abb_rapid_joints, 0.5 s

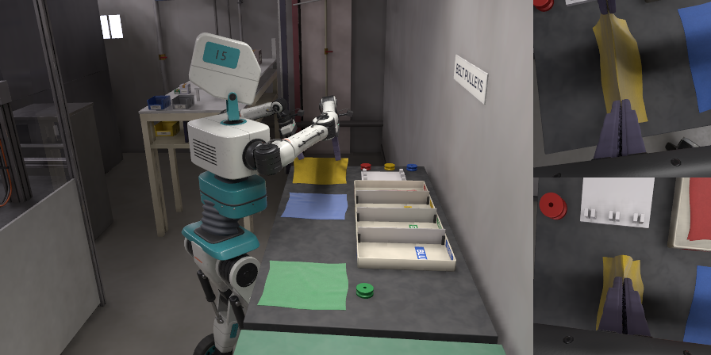R joints 98 -4 -90 42 -93 94 94, 609 -17 116, 13 -9 -99, -74 -67 -4, 2. L joints 81 41 -68 108 -98 88 16, 494 110 118, 24 -26 -93, -74 -67 0, 2. Torso joints 374. Base. Camera -899 -1537 844, 55 76 -36, 80 -60 -5
T_ROB_R: MoveAbsJ [98.1,-4.3,-90.4,42.0,-92.7,93.6,93.9], vmax, fine, tool0;
T_ROB_R: g_MoveTo 2.1;
T_ROB_L: MoveAbsJ [81.3,40.8,-67.7,107.8,-97.6,87.9,16.5], vmax, fine, tool0;
T_ROB_L: g_MoveTo 2.0;
Set_torso [374.0];
Set_base [0.0,0.0,0.0];

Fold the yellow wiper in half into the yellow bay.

T_ROB_R: MoveAbsJ [103.7,-0.6,-88.0,44.4,-91.9,94.9,89.7], vmax, fine, tool0;
T_ROB_R: g_MoveTo 0.0;
T_ROB_L: MoveAbsJ [88.6,35.0,-65.1,103.5,-94.1,94.0,22.4], vmax, fine, tool0;
T_ROB_L: g_MoveTo 0.0;
